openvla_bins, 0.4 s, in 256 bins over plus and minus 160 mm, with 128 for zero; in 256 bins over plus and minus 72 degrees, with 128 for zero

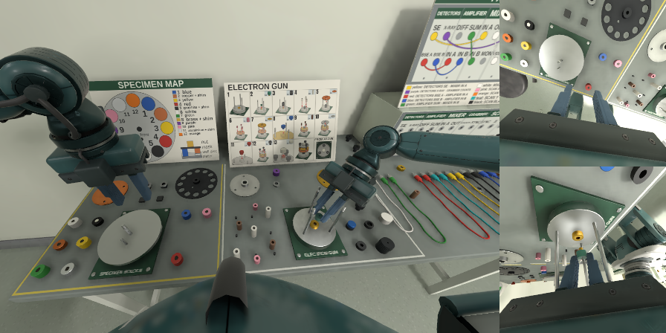R 174 116 433, -54 81 23, 57 56 -60, 17. L -229 57 343, 0 73 68, 97 -16 17, 40. Base. Camera 464, 0 -74 -68

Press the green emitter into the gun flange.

128 132 133 128 128 128 1 128 128 128 128 128 128 92 128 128 128
